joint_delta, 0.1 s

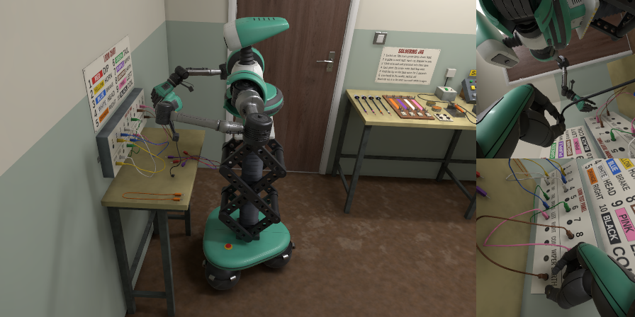R joints 37 61 -38 124 54 -52 -19, 498 -160 984, 48 -10 -87, 43 89 13, 10, tips 15 29 124, 16 65 125, 7 43 73, -10 40 66, -22 40 59. L joints 100 106 -89 113 -12 80 30, 349 293 1175, 61 -70 -37, 69 70 -17, 0, tips 17 -36 124, 16 -56 125, 7 -45 62, -10 -43 56, -22 -42 51. Torso joints 291. Base. Camera 35 1625 1768, 1 -85 -52, -100 -3 4

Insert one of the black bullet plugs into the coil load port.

R501492512503528460569501t500500500i500500500m500500500r500500500l501499501 L519527565559514419575500t503475489i506526487m500500501r500500500l500500500
